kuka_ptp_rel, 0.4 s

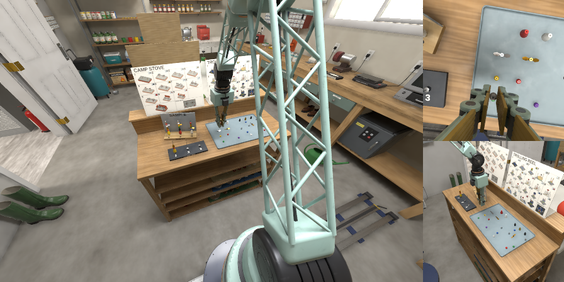R joints 11 36 106 -1 37 -9, 761 -143 993, 1 -2 -100, 0 -100 2, 13. Torso joints 150. Camera 57 182 1582, 67 -25 -70, -34 -94 0

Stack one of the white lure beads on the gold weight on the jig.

PTP_REL {A1 -6.61, A2 -3.21, A3 1.74, A4 -0.01, A5 1.51, A6 6.61}
GRIP(9.1)
